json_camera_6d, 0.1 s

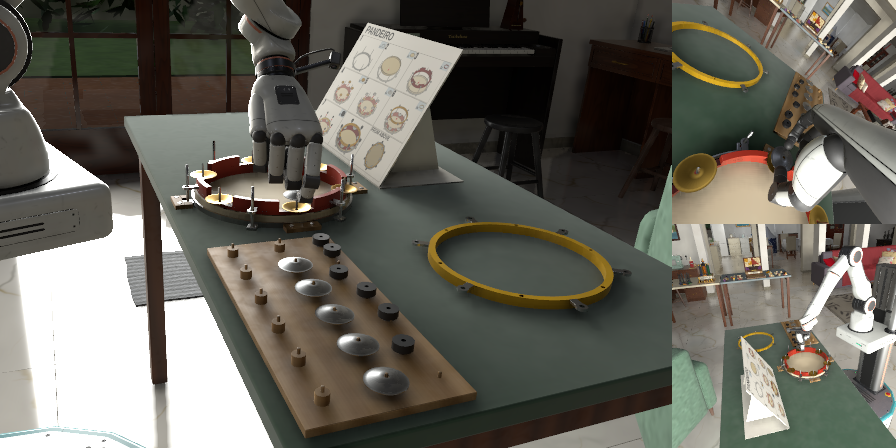R -66 -43 1093, -7 92 38, 30 38 -87, 21, tips 24 38 155, 24 96 156, 9 63 94, -15 59 84, -31 58 76. Base. Camera 426, 6 -92 -38
{"arm": {"position": [-0.066, -0.043, 1.093], "rotation": [0.951, -0.056, 0.305, 0.303, 0.383, -0.872], "gripper": 0.021, "thumb": [0.024, 0.038, 0.155], "index": [0.024, 0.096, 0.156], "middle": [0.009, 0.063, 0.094], "ring": [-0.015, 0.059, 0.084], "little": [-0.031, 0.058, 0.076]}, "base": [0.000, 0.000, 0.000]}

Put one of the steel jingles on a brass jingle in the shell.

{"arm": {"position": [-0.066, -0.039, 1.095], "rotation": [0.951, -0.057, 0.305, 0.303, 0.383, -0.873], "gripper": 0.017, "thumb": [0.025, 0.040, 0.154], "index": [0.025, 0.094, 0.156], "middle": [0.009, 0.063, 0.094], "ring": [-0.015, 0.060, 0.083], "little": [-0.030, 0.057, 0.077]}, "base": [0.000, 0.000, 0.000]}
